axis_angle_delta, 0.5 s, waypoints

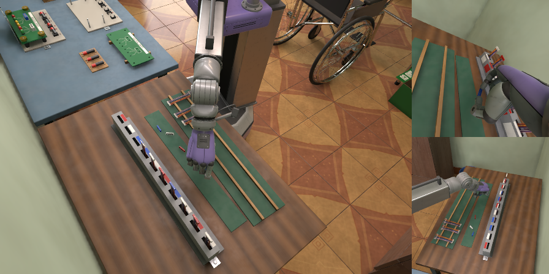R 430 741 865, 0 5 -100, 46 89 4, 4, tips 17 30 104, 18 65 105, 7 34 76, -8 29 69, -17 31 61. Base. Camera 651 1084 1593, -30 -50 -81, -90 43 7

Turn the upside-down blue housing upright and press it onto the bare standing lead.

position: 0.4 0.2 -0.4; rotation: -0.43 -0.89 0.15 22.1; gripper: 0.0; thumb: 0.0 0.2 -0.1; index: 0.0 -0.4 -0.1; middle: 0.0 0.0 0.0; ring: -0.1 0.0 -0.1; little: 0.1 0.0 0.0
base: 0.0 0.0 0.0
